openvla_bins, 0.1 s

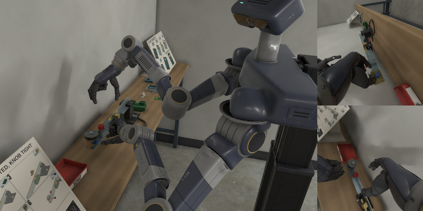R -213 -27 1119, -5 90 44, -93 12 -34, 72, tips 15 3 124, 24 90 125, 6 91 125, -10 40 66, -21 39 59. L -202 130 1081, -86 32 39, -25 41 -88, 18, tips 15 -23 124, 15 -70 125, 6 -43 74, -10 -40 66, -21 -39 60. Base. Camera 721, 5 -90 -44

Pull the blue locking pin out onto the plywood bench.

128 128 128 128 128 128 192 128 128 128 128 128 128 128 128 128 128 128 128 128 128 128 123 131 131 128 128 128 49 128 128 128 128 128 128 128 128 128 128 128 128 128 128 128 128 128 128
